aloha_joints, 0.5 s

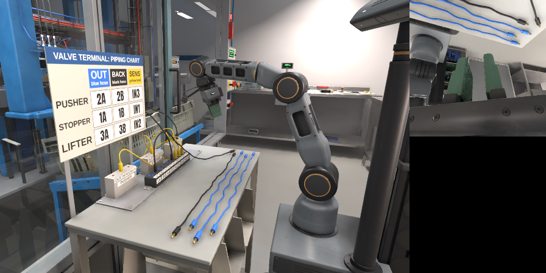R joints 8 16 70 -14 108 -45, 456 -101 236, -27 -18 -94, 56 -83 0, 19. Torso joints 297. Base. Camera 139 861 408, 34 -90 -26, -93 -36 1
[0.148, 0.273, 1.225, -0.236, 1.889, -0.791, 0.20, 0.297, 0.000, 0.000, 0.000]

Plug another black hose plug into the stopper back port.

[0.242, 0.412, 1.306, -0.604, 1.744, -1.097, 0.20, 0.297, 0.000, 0.000, 0.000]
